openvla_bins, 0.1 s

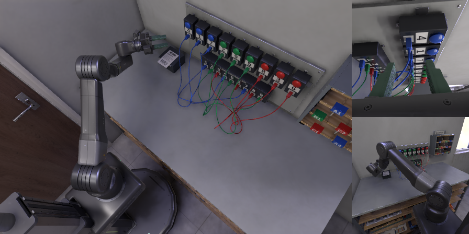R -58 -398 1187, 99 -14 -7, -12 -44 -89, 45. Base. Camera 1145, -12 -43 -90

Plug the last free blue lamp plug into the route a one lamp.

115 134 128 129 127 125 104 128 128 128
